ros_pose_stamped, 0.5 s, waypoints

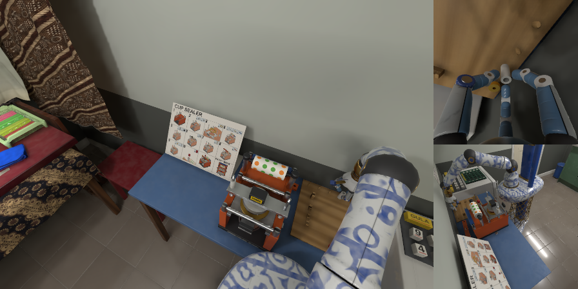R 622 -247 815, 10 -9 -99, 98 -15 12, 26, tips 0 -21 147, 18 11 147, -18 11 147. Base. Camera 17 176 1605, 66 21 -72, 31 -95 0
pose: {position: {x: 0.6224, y: -0.2473, z: 0.8152}, orientation: {x: 0.758, y: 0.648, z: 0.010, w: 0.068}}
gripper: {position: 0.0260}
thumb: {thumb_x: 0.0000, thumb_y: -0.0210, thumb_z: 0.1465}
index: {index_x: 0.0179, index_y: 0.0107, index_z: 0.1471}
middle: {middle_x: -0.0182, middle_y: 0.0108, middle_z: 0.1468}
base: {forward: 0.0000, left: 0.0000, turn_left: 0.000}

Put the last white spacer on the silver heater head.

pose: {position: {x: 0.6236, y: -0.2482, z: 0.8054}, orientation: {x: 0.758, y: 0.648, z: 0.011, w: 0.070}}
gripper: {position: 0.0013}
thumb: {thumb_x: 0.0000, thumb_y: -0.0157, thumb_z: 0.1468}
index: {index_x: 0.0112, index_y: 0.0066, index_z: 0.1465}
middle: {middle_x: -0.0124, middle_y: 0.0075, middle_z: 0.1462}
base: {forward: 0.0000, left: -0.0001, turn_left: 0.000}
